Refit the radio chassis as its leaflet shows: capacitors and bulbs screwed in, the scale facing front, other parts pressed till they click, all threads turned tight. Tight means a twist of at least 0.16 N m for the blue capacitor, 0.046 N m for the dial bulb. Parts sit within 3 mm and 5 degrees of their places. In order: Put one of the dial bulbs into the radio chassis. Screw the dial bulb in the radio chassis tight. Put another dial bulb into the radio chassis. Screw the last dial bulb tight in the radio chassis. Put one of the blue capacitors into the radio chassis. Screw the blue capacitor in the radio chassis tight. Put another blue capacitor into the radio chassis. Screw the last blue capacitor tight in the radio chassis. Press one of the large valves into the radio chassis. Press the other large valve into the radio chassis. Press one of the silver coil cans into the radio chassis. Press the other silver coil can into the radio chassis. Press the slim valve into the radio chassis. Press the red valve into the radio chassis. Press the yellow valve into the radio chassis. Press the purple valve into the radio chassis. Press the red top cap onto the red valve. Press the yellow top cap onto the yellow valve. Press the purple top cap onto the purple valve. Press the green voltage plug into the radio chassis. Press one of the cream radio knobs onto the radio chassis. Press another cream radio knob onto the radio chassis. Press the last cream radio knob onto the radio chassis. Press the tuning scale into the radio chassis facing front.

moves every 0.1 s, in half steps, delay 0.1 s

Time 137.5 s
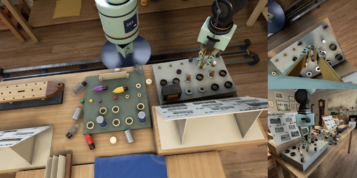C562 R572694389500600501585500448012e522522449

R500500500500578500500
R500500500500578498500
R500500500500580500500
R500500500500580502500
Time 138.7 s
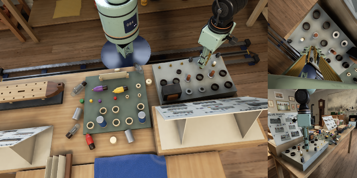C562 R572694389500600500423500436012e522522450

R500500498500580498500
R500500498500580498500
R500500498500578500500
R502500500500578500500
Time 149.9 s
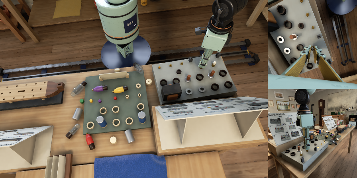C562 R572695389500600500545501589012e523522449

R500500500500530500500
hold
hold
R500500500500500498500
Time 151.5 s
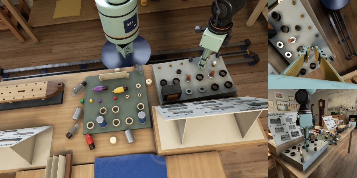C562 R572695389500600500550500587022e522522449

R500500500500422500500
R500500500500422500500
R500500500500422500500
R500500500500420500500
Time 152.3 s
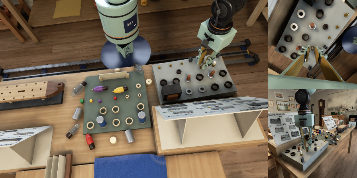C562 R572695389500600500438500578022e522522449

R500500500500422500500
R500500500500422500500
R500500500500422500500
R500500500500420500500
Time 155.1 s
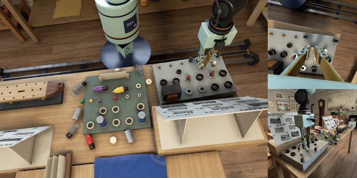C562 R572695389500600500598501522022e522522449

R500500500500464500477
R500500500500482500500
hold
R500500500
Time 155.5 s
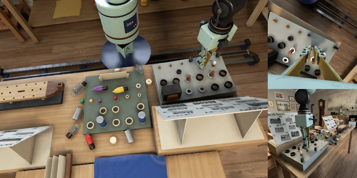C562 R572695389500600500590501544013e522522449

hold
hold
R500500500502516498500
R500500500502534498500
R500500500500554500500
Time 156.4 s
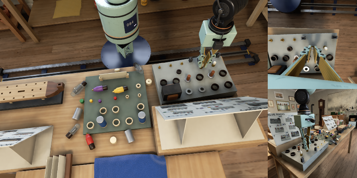C562 R572695389499600499600501499012e523522449

R500500500498578502500
R500500500500578500500
R500500500502578498500
R500500500500578498500
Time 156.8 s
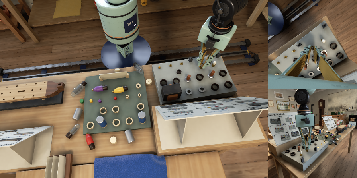C562 R572695389499600500577500436012e523522449

R500500500498578502500
R500500500500578502500
R500500500502580498500
R500500500501580496500
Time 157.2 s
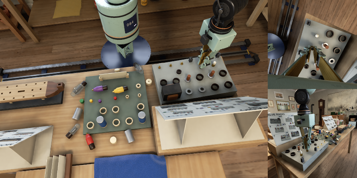C562 R572695389499600499527500404012e523522450

R500500500500578500500
R500500500498578502500
R500500500500578502500
R500500500500578498500
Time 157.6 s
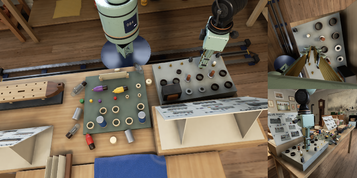C562 R572695389499600500466499406012e523522450

R500500500502580498500
R500500500500580500500
R500500498500578502500
R500500500500578500500
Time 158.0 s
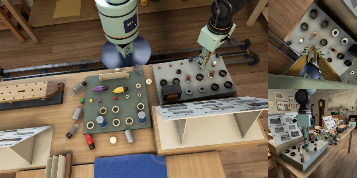C562 R572695389500600500418500442012e522522449

R500500500500578498500
R500500500500578500500
R500500498500580502500
R500500500498580500500
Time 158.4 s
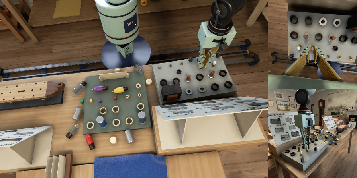C562 R572695389500600501400500499012e522522449

R500500500498578498500
R500500500500578500500
R500500498502578500500
R500500498500578500500
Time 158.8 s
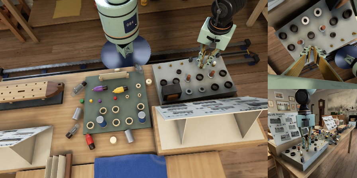C562 R572695389500600500417500556012e522522449

R500500500498580500500
R500500500498578500500
R500500500500578498500
R500500498502580498500
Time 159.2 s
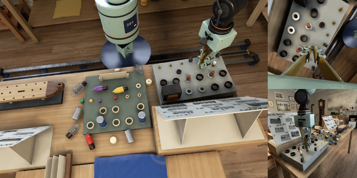C562 R572695389499600499464500593012e523522449

R500500498500578500500
R498500500498578502500
R500500500498578500500
R500500500502568500500
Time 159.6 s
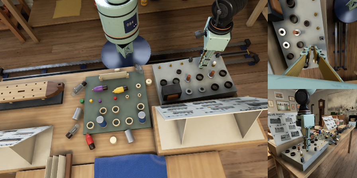C562 R572695389500600500517500599012e523522449

R500500500500550500500
R500500500498528500500
R500500500498510500500
hold
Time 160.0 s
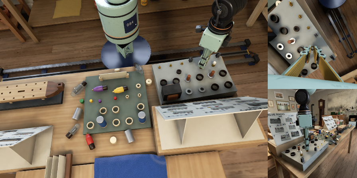C562 R572695389500600499560501580012e523522449

hold
R498500500500500500510
hold
hold
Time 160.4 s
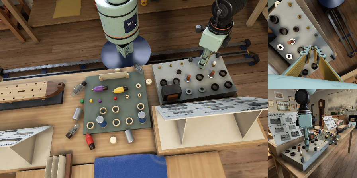C562 R572695389500600500560500580012e522522449

hold
hold
R500500500500490500500
R502500500500474500500
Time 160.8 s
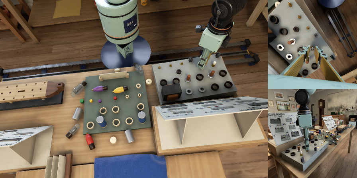C562 R572695389500600500560500580023e522522449

R500500500500454500500
R500500500500436500500
R500500500500424500500
R500500500500420500500
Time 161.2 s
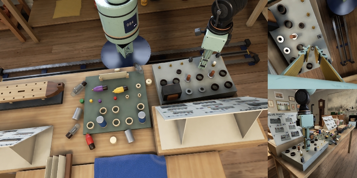C562 R572695389500600500531500595023e522522449

R500500500500422500500
R500500500500422500500
R500500500500422500500
R500500500500422500500
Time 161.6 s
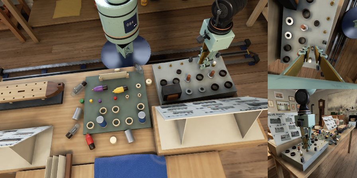C562 R572695389500600500471500596023e522522449

R500500500500422500500
R500500500500422500500
R500500500500422500500
R500500500500424500500
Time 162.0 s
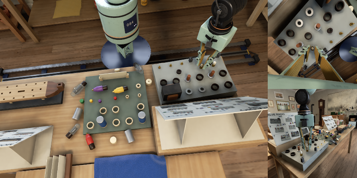C562 R572695389500600500422500562023e522522449

R500500500500440500500
R500500500500460500485
R500500500500482500500
hold
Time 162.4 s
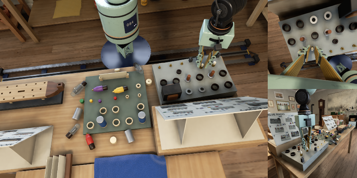C562 R572695389500600500402500521023e522522449

hold
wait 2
R500500500500500500495
hold
hold
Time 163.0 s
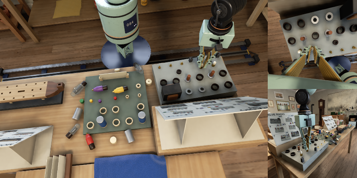C562 R572695389500600500402500519012e522522449

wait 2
R500500500500516500500
R500500500500534500500
R500500500500554500500
R500500500500572500500
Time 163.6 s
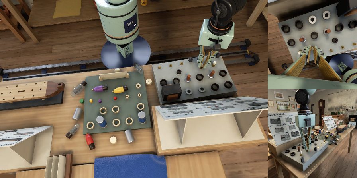C562 R572695389500600500405500531012e522522449

R500500500502578500500
R500500500502580500500
R500500500500580500500
R500500500498580500500
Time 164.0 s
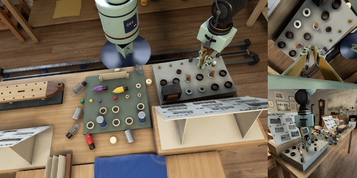C562 R572695389500600500432500573012e522522449

R500500500500580500500
R500500500502580500500
R500500500500580498500
R500500500498578500500
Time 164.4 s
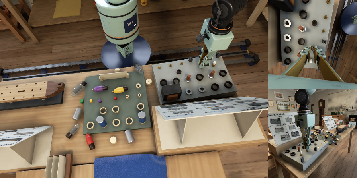C562 R572695389500600501494499600012e522522449

R500500500500562500500
R500500500502544500500
R500500500500534500500
R500500500500530500500
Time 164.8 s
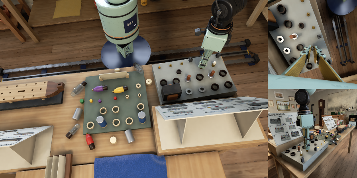C562 R572695389500600500540500591013e522522449

R500500500500528500500
R500500500500526500500
hold
R500500500500504500500
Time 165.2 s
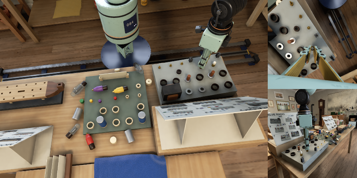C562 R572695389500600500559500581013e522522449

R500500500500502500500
hold
hold
R500500500500500500511
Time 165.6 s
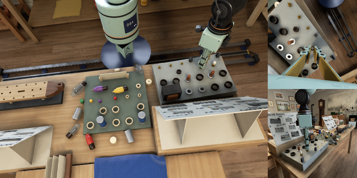C562 R572695389500600500561500580012e522522449

hold
hold
hold
hold
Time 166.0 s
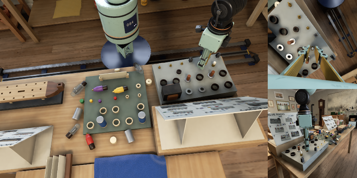C562 R572695389500600500560500580024e522522449

hold
R500488500
R500476500
R498454498
R493438497500500500524
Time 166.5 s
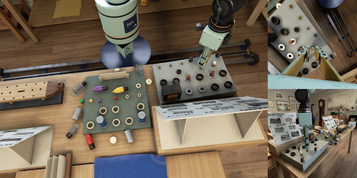C562 R572692389500600500561500580024e521521450

R470424491500496500500
R446420480500492500500
R418424470502488502500
R399434463502484502500
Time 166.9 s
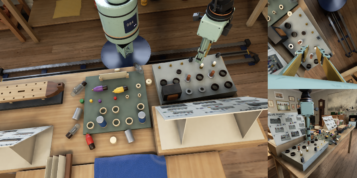C562 R563675386501600499557500582045e512513456

R387446453500482502500
R386456447500482502500
R391468436501482504500
R393476424501480504500
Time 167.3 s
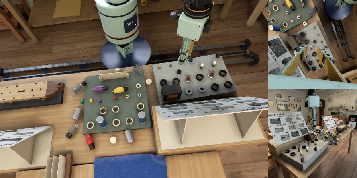C562 R540664376502600500546499589048e496506458

R401486411499480504500
R406498404499482504500
R415506398499484506500
R418516394497486505500
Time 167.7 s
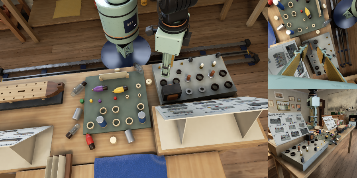C562 R521661360502600500534499594048e486508450

R422526393497486505500
R422536395497486505500
R430550402496488503500
R436560415496490503500
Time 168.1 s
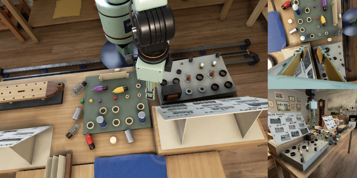C562 R502666334501600502522498598048e479518433

R449566437494492503500
R465570457494494503500
R478564477
R490558487
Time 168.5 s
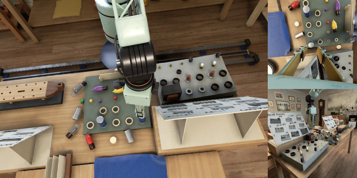C562 R493680322500600502517498599048e475529419

R495540497
R498526498
R500512500
hold
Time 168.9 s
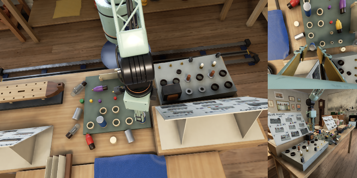C562 R492688321500600500517500599048e476533415

hold
hold
hold
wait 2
R500506500
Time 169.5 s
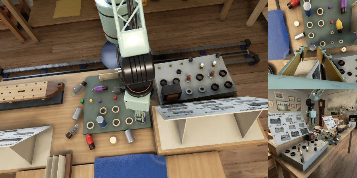C562 R492688321499600500517500599048e476533415

R500512500
R500524500
R500532500
R502536500
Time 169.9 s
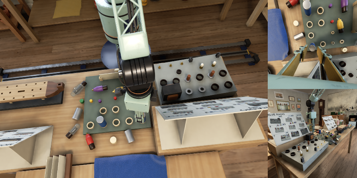C562 R492692321499600500517500599048e476534414

R500532502
R500524500
R500516500
R500506500
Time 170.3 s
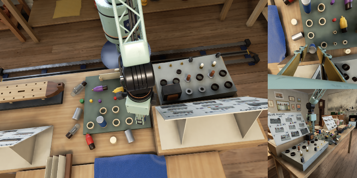C562 R492698321499600500517500599048e477538411

hold
R500500500
R500500500500500500460
R500500500500500500460
R500500500500500500460
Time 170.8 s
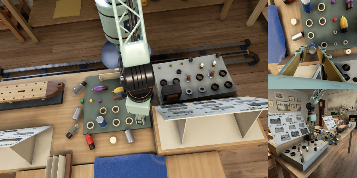C562 R492698321499600500517500599046e477538411

R500500500500500500465
hold
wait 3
R500490500
R500476500
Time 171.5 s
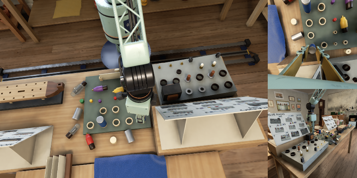C562 R492698321499600500517500599033e477538410

R500454500
R500436500500498500500
R503412504500494500500
R506400509502486500500
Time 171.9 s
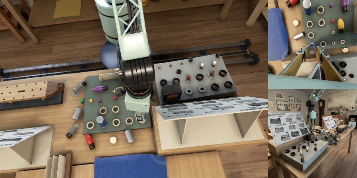C562 R492689321500600499516501599033e476533415

R513404520502468502500
R519418529502450502500
R524434537502438502500
R524448539502434502500
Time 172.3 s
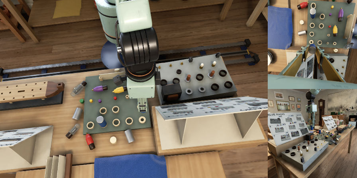C562 R494669325499600498493502600033e476523426

R522462537504434499500
R522468537504434499500
R522472535504434499500
R522476537502436502500
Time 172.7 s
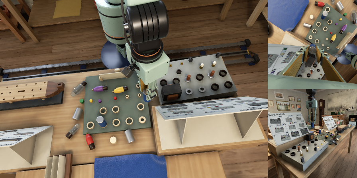C562 R499659333500600499445501583033e477516435

R519478533502436502500
R521480533502434500500
R521484531504434499500
R521484529502436500500
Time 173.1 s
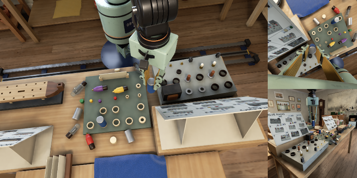C562 R504655341499600499411500546033e479512442

R521488527502436500500
R521490527502434500500
R522490525502434500500
R522490525502434500500
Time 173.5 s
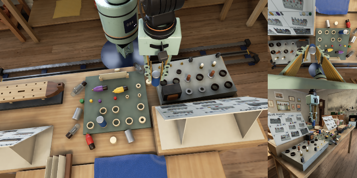C562 R509652347500600499400500497033e480509447

R522494521502436502500
R521496519502436502500
R523496519502434500500
R523496517502434498500
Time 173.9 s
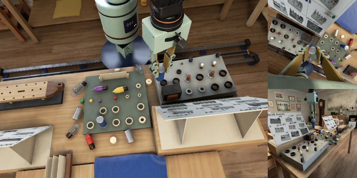C562 R513650351499600499411499455033e482507450

R522498513500436500500
R524500510500436500500
R526500510502436500500
R526500510502436500500
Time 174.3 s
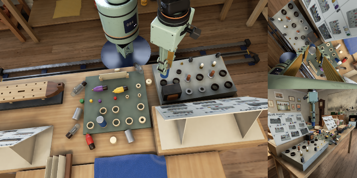C562 R518650355499600499444499417033e484507452

R527504506500434500500
R527506504500434498500
R527506504500436498500
R527506502500436498500
